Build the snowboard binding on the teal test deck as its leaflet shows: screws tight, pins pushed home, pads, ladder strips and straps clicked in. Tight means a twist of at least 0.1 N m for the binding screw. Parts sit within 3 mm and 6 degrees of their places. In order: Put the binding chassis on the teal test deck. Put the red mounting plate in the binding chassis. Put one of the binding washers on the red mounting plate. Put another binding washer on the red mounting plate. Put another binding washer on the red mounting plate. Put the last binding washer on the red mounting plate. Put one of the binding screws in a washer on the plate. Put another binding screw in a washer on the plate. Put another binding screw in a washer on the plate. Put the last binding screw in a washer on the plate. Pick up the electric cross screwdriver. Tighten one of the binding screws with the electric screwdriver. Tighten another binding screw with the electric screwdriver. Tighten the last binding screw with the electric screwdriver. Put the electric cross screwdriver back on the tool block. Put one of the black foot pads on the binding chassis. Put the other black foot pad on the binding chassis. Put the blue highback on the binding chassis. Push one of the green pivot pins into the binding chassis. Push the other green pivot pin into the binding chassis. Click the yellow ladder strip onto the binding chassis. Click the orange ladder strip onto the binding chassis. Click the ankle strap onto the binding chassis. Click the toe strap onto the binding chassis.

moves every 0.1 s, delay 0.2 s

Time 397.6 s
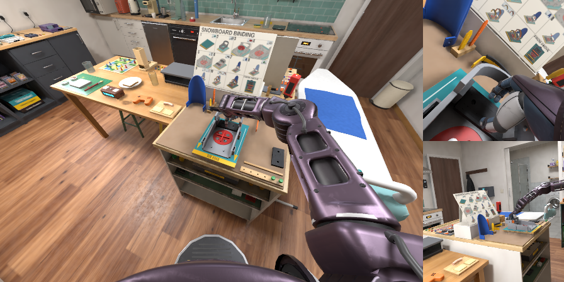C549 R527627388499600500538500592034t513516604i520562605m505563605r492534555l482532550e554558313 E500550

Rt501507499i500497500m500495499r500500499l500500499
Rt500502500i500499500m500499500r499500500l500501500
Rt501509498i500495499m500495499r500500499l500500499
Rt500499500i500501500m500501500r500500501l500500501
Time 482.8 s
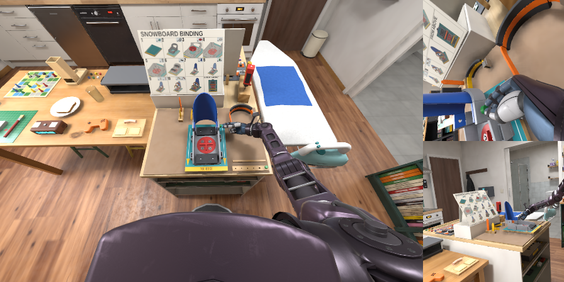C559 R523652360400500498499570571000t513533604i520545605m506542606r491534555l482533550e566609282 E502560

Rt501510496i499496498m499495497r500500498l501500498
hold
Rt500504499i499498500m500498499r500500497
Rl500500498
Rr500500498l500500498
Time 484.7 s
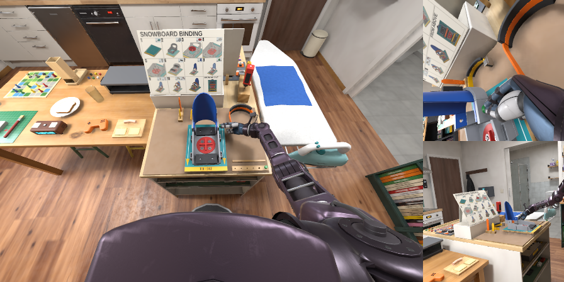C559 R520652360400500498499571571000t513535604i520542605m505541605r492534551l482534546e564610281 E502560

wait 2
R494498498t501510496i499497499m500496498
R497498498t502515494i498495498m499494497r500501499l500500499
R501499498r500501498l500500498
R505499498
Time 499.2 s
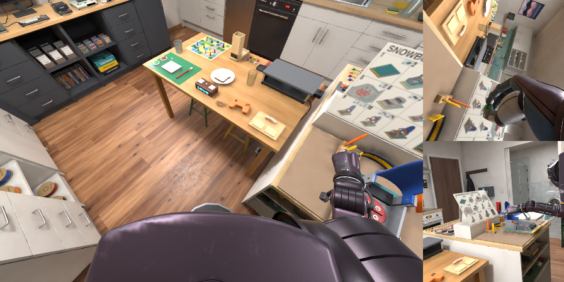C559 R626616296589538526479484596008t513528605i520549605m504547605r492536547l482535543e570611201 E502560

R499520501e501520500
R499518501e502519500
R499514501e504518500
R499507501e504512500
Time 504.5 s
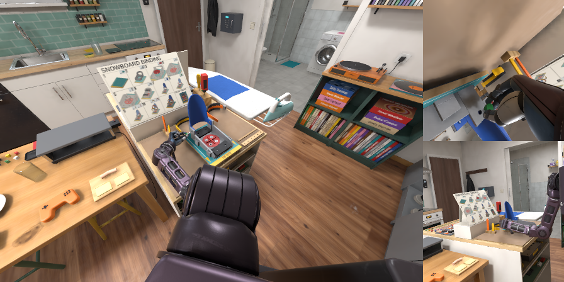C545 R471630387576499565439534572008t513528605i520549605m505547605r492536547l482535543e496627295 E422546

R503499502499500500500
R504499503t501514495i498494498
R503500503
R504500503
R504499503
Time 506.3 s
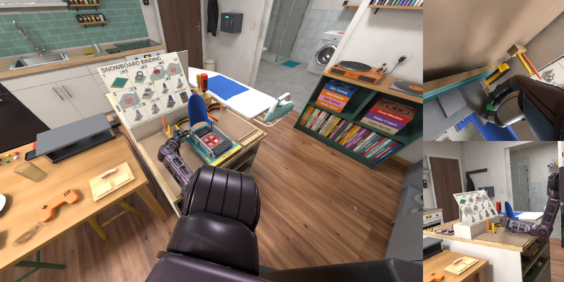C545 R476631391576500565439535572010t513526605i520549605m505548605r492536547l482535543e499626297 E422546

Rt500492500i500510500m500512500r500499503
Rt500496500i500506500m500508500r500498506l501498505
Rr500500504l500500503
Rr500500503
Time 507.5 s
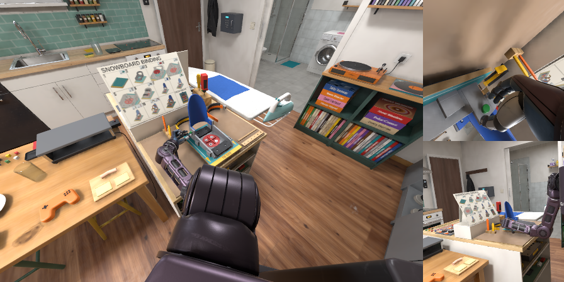C545 R474631389576500565439535571031t513517605i520561605m505561605r492534555l482534549e498627296 E422546

Rt500506500i500495500m500495500l501499501
hold
Rt499506500i500494500
Rt499505500i500494500m500495500
Rt500504500i500494500
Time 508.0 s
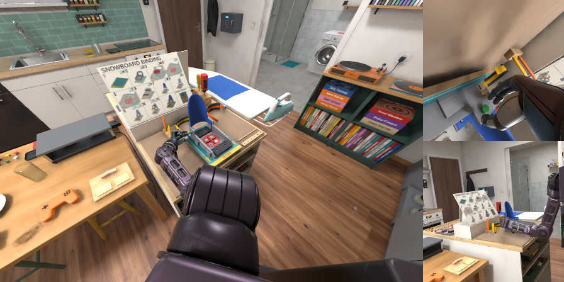C545 R474631389576500565439535571024t513521605i520558606m505558605r492534556l482533550e498627295 E422546

Rt500505500i500494500m500495500
Rt500505500i500494500m500495500
Rt500505500i500494500m500495500
Rt500505500i500494500m500495500
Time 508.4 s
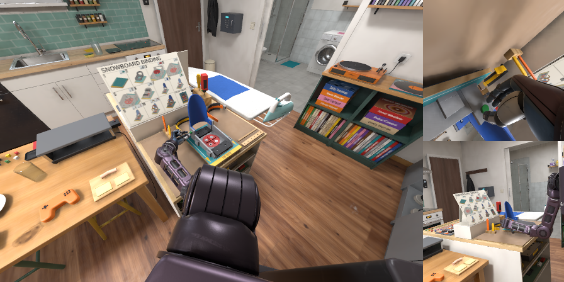C545 R474631389576500565439535571013t513527605i520551606m505553605r492534556l482533550e498627295 E422546

Rt500506500i500494500m500495500
Rt500506499m500495500
Rm500495500
Rt500504499i499497499m500499499
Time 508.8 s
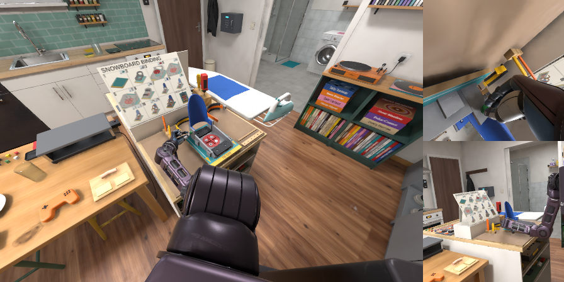C545 R474631389576500565439535571001t513533605i520544606m505547605r492534556l482533550e498627295 E422546

Rt501508497i498495498m500497498r500500498l500500499
Rm500498498l500500498
Rt501505499i499497499m500499500r500500497
Rm500499500l500500498
Rt501504499r500500498l500500498
Rr500501498l500501498
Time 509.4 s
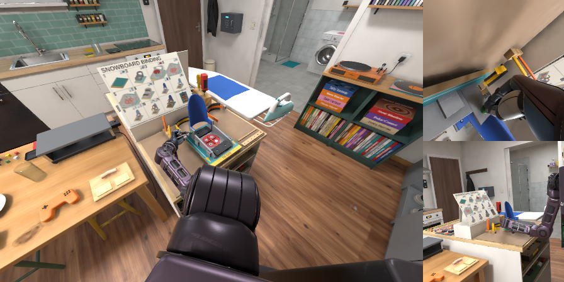C545 R474631389576500565439535571000t512537604i520542606m505544605r492533553l482533548e498627295 E422546

R500499499i499497499r500501499l500501499
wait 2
R499499499
hold
R500499499
hold
R502499501501499500500
R503500502
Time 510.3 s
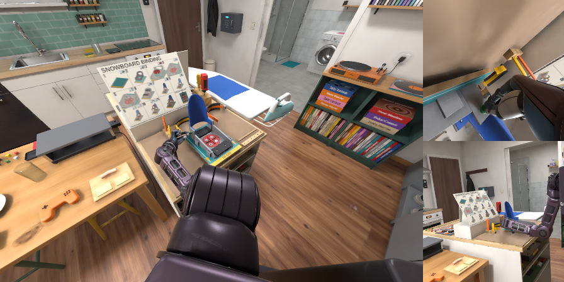C545 R473630389576500565439535571000t512537604i520542606m505544605r492534551l482534546e498627296 E422546

R504500503
R504500503
R504499503
R505499502
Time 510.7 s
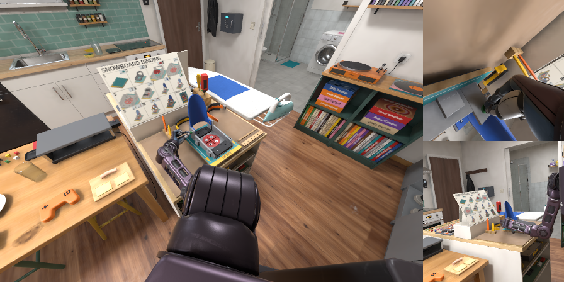C545 R474630390576500565439534571000t512537604i520542606m505544605r492534551l482534546e499627296 E422546

R505499503
R506499504
R507499504
Rt501510496i499496498m500496498
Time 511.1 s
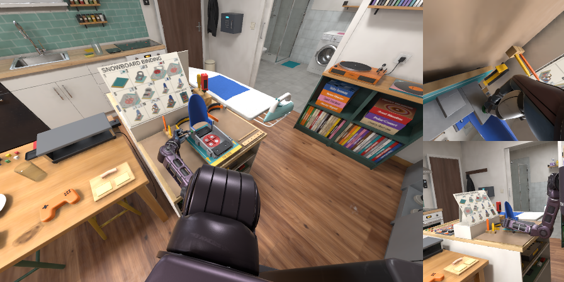C545 R476630391576500566439534571000t512536604i520542605m505544605r492534551l482534546e500626297 E422546

Rt502514494i498494497m500495497r500501499l500500499
Rt502515494i498493497m500494497r500500498l500501498
Rt502515494
Rr500500498l500501498
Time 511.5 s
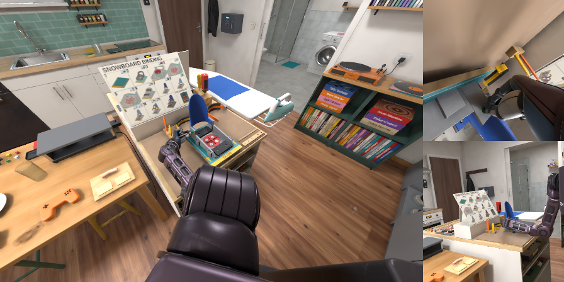C545 R476630391575500566438534571000t512536604i520542605m505543604r492534551l482534546e501626298 E422546

Rr500501498
R505499502
R502499500l500500499
R500499498r499501499
R497499495
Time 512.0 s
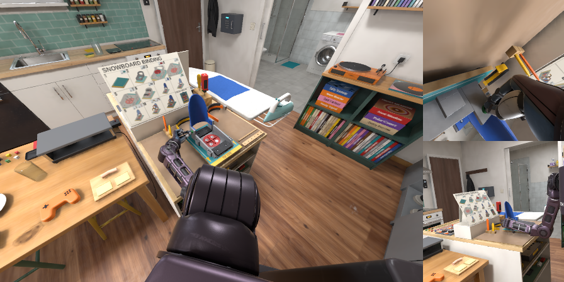C545 R476630391576500566438534571000t512537604i519541605m506543604r492535548l482535544e500626297 E422546

R491499490
R485499485
R482497484501501503500t502510496i499496498m499497498l500500501
R484494486502503507500t501498499i501505500m500506500r501498503
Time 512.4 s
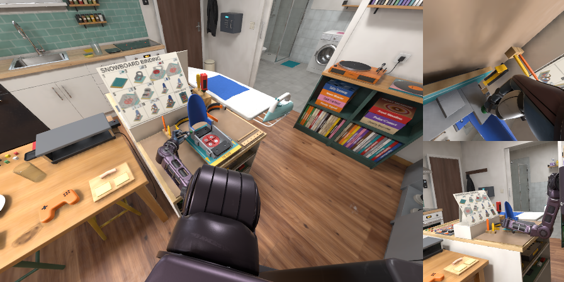C545 R473630389576500565439534571000t512538604i520541605m506543605r491536547l481535543e498627295 E422546

R490490492502504512500t500486500i501513500m500513500r500499505l501497505
R497487498502505516500t500483501i500514501m500513501r500498507l501499504
R501486501502506518500i500512500
R503486502502506518500r500499504l500500501
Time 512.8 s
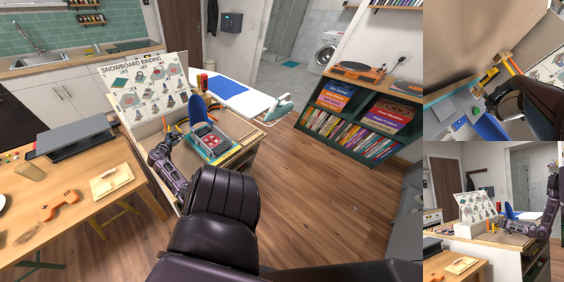C545 R468628384578506563438527574000t513535603i520546605m506548604r492535550l481534544e493627293 E422546

R502486503502506517500l500500501
R502486503502507518500r500500501l500500501
R502487503502507518500l500500501
R501487503501507518500l500500501
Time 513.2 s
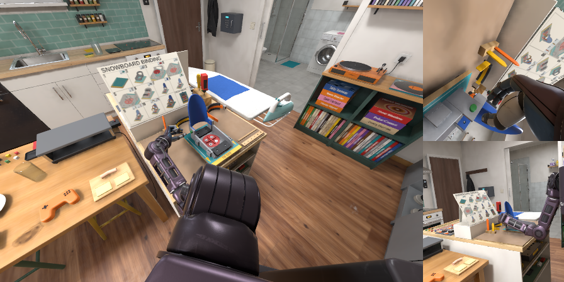C545 R468623385579525556440508580024t513521605i520558605m506557605r491533555l482533548e488626293 E422546

R501487503501507517500
R501488503501507517500
R501488503501507518500l501500501
R501489503501507518500
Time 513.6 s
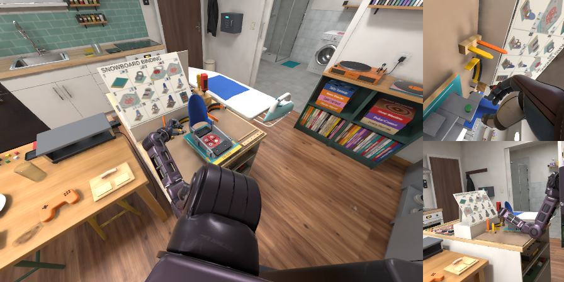C545 R469619386575545549449492586024t513521605i520558605m506557605r491533556l482533549e483623294 E422546

R500489503500507517500
R500490504500508517500
R500491504500508517500l500499500
R499491504500508517500
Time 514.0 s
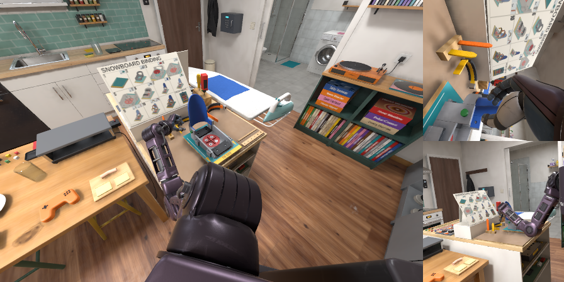C545 R469615388565563542463479590024t513521605i520558605m506557605r491533556l482533550e476620296 E422546

R499491504500509517500
R498492504499509517500
R498493504499509517500e477483503
R498494504499509517500e477482502
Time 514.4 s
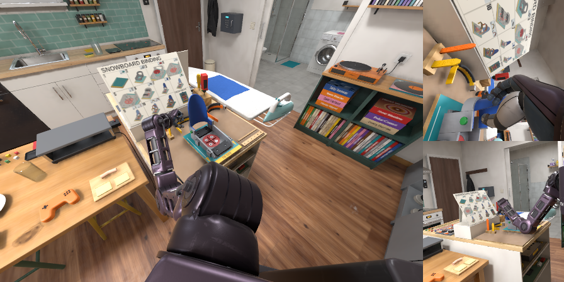C545 R468612390552578534481472594024t513521605i520558605m506557605r491533556l482533550e470616298 E422546

R496495504499509516500
R496496505499510516500
R496497506499510516500
R495497506499510516500e481480504
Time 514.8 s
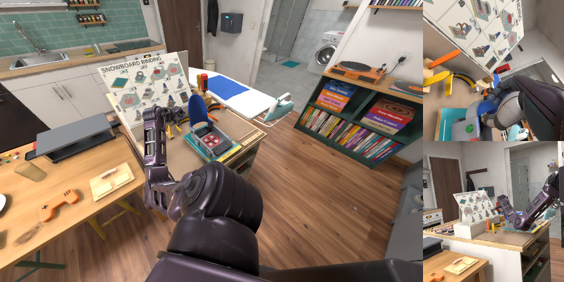C545 R466610392535590527501471596024t513521605i520558605m506557605r491533556l482532550e462609300 E422546

R493498505499511515500e480477503
R492500504499511515500e486481504
R492502505499512515500
R491503507499513515500
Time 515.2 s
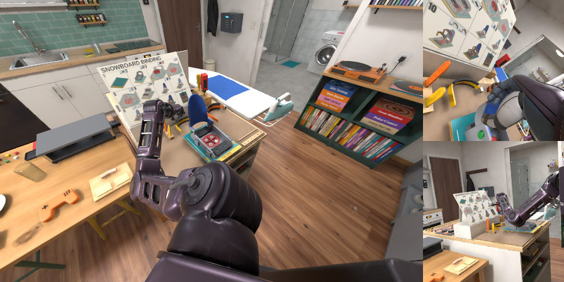C545 R463610394516596521522475594024t513521605i520558605m506557605r491533556l482532550e454601302 E422546

R489504507499513514500
R488506506499513513500
R486507506500514513500
R485509507501515512500
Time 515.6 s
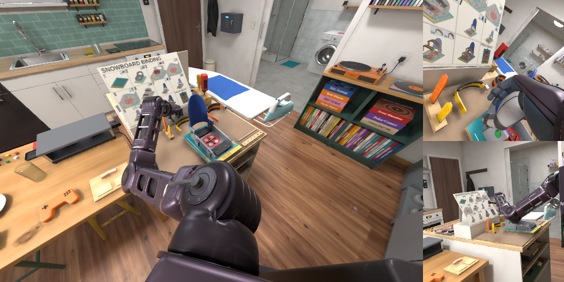C545 R458611398498598518544484588024t513521605i520558605m506557605r491533556l482532550e451595305 E422546

R484512507501515511500
R482513507501515511500
R482513507502514509500
R484512506502513507500
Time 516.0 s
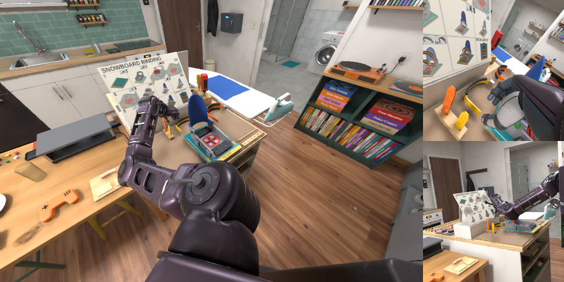C545 R451616401485597521564493576024t513521605i520558605m506557605r491533556l482532550e450591307 E422546

R490508503501509505500
R496503500
hold
hold
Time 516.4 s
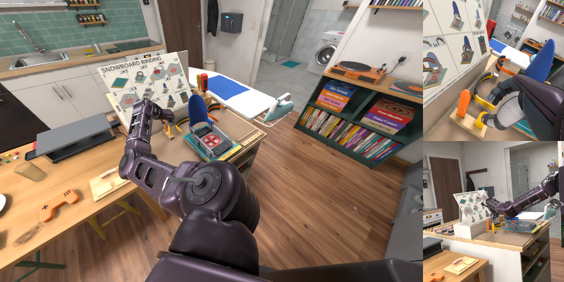C545 R444621404479594526577500564024t513521605i520558605m506557605r491533556l482532550e451588311 E422546

hold
hold
R501499499
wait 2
R503506499501501500500
R503514499
R503518499501501501500
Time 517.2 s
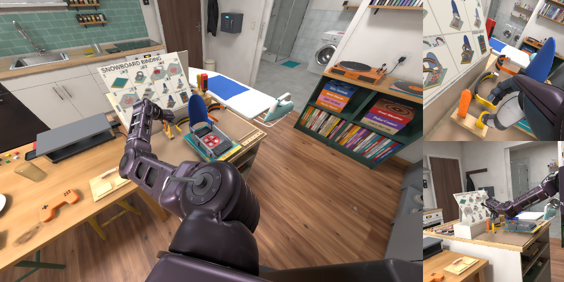C545 R444621404479594526577500563024t513521605i520558605m506557605r491533556l482532550e451588311 E422546

R502517499
R502516498500501500500
R501513498
R501508498
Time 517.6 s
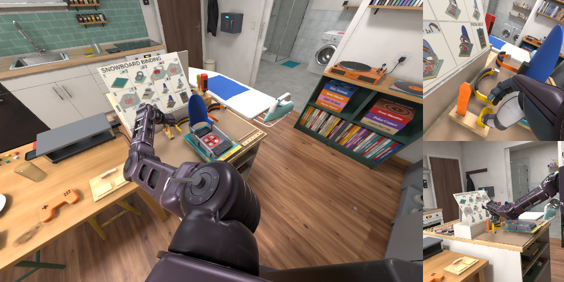C545 R445628404478594527578500562024t513521605i520558605m506557605r491533556l482532550e453592310 E422546

hold
R500499499
Rt500506500i500495500m500494500
hold
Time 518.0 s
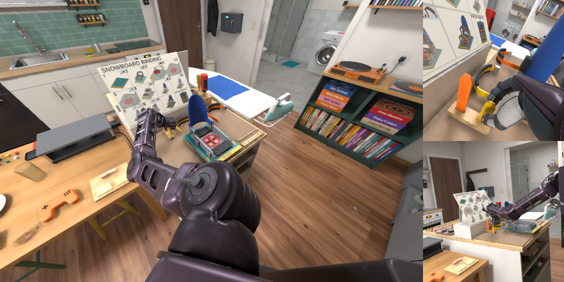C545 R445632404479594527579500561024t513521605i520558605m506557605r491533556l482532550e454593311 E422546

Rt500506500m500494500
Rt500505500i499495500m500494500
Rt500505500i499495500m500494500
Rt500505500i500495500m500494500
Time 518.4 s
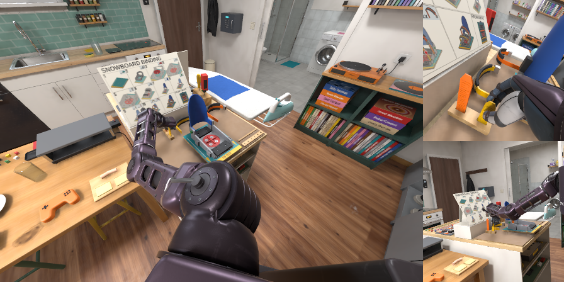C545 R445632404479594527579500562013t513527605i520553605m506551606r491533556l482532550e454593311 E422546

Rt500505500i500495500m500494500
Rt500506500i500495500
Rt500501499i500495500m499499499
Rt500504498i500499499m499496498
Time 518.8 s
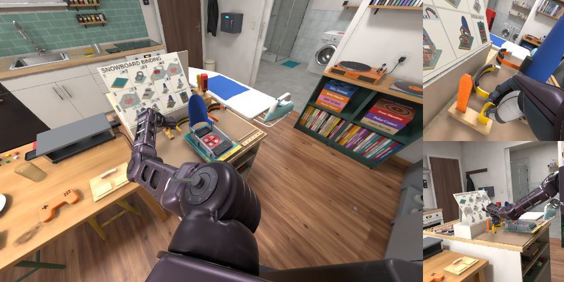C545 R445632404479594527579500562003t513531605i520547606m506545606r491533556l482532550e454593311 E422546

Rt500509497i499498499m499494497r500500498l500500499
Rt501514495i499497498m499492496l501500498
Rm499493497r500500497
Ri499496498l501501498
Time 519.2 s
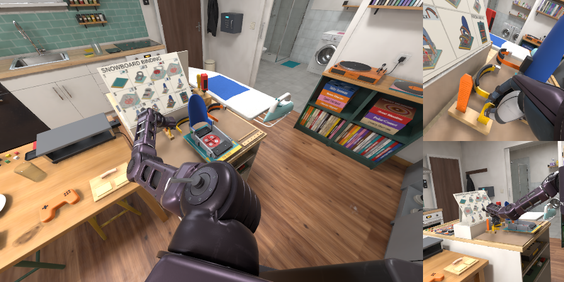C545 R445632404479594527579500562001t513531605i520545605m505544606r491533555l482532549e454593311 E422546

Rt501512496r500500498l501500498
Rm500492496r500500498l500500498
hold
R501498499r500500498l500500498
R501492499
R501486499r500500498l500501498
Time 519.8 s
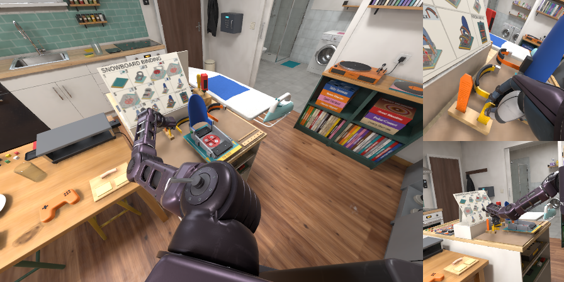C545 R445632404479594527579500562000t512532605i520545605m505544606r492533551l482533546e454593311 E422546

R500481498
R501477498
R506471496r500501498l500501499
R512465493500499499500e489489495
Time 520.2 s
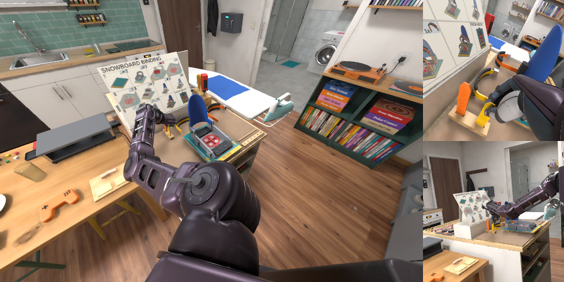C545 R445626404479594527579500562000t513532605i520546605m505544606r492533549l482534544e452591311 E422546

R518459490500498499500e484482492
R522457488500498498500e485480493
R526457488e488481496
R529459488499499498500r500501500l500501500e488476498
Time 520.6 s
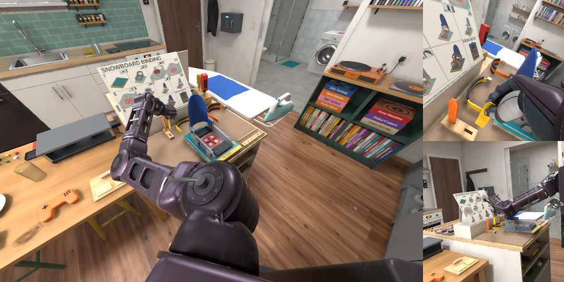C545 R451611401479594527578499563000t513532605i520546605m505544606r492534548l482535543e448586308 E422546

R532462488499498498500e490474500
R535465488e491470501
R540469489500499499500e495474505
R544475489500499499500t500512496r500501499e499480508
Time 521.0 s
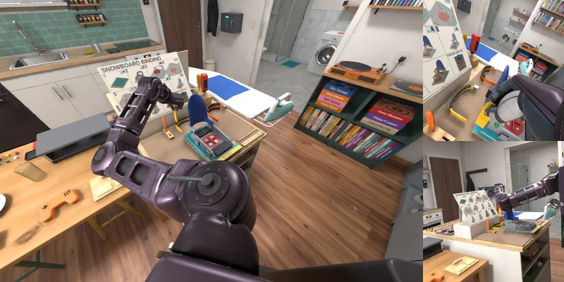C545 R463594397481595526576498565000t513532605i520546605m505544606r492535548l482535543e442576306 E422546

R548482491e501477511
R549490492500499500500e505480515
R550499492
R549505493500500501500e512490521
